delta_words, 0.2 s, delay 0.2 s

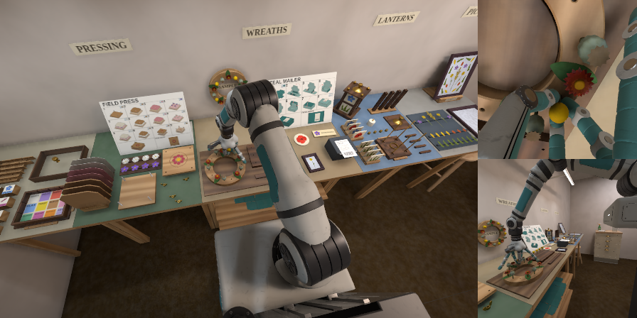R -51 889 648, 3 100 6, 40 -7 91, 6, tips 0 -10 146, 105 -34 136, 7 8 147, -8 10 146, -106 -35 135. Base. Camera 942, 0 83 56, 100 0 0

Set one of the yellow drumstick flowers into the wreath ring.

R right 0 open 4t500498500i501500500m501502500r499501500l500500500 B500500500
